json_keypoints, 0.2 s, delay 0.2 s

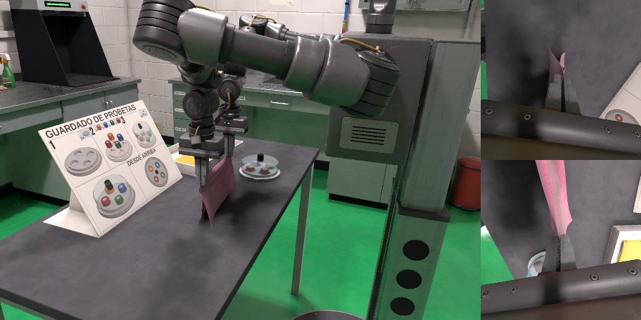R 445 -63 127, 0 0 -100, 100 1 0, 2. L 443 164 127, -1 0 -100, 100 2 -1, 2. Base. Camera 91 997 532, 27 -90 -36, -95 -30 3
{"right": {"points": [445.1, -62.7, 247.3, 433.8, -63.0, 127.3, 456.2, -62.7, 127.3]}, "left": {"points": [443.9, 164.0, 247.0, 454.5, 164.3, 126.9, 432.1, 163.9, 127.0]}, "base": [0.0, 0.0, 0.000]}

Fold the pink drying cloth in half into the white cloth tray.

{"right": {"points": [519.3, -141.0, 287.4, 508.5, -143.4, 167.4, 529.9, -140.4, 167.4]}, "left": {"points": [489.3, 82.9, 287.3, 500.0, 84.9, 167.3, 478.4, 81.7, 167.3]}}
